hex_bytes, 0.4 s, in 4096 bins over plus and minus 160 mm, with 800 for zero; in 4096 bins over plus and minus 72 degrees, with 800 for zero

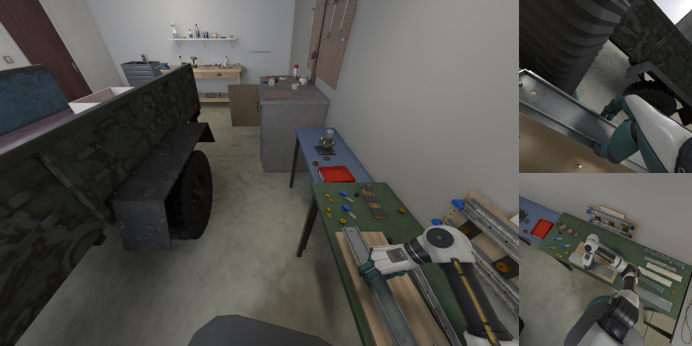R 368 609 213, 0 100 -1, -100 0 3, 49, tips 13 15 125, 25 78 126, 7 81 126, -10 43 56, -22 41 51. Base. Camera 698, 0 64 77, 100 1 0

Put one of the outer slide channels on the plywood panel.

7F4804802800800800A5280080080080080080080080080080080080080080080079876083F
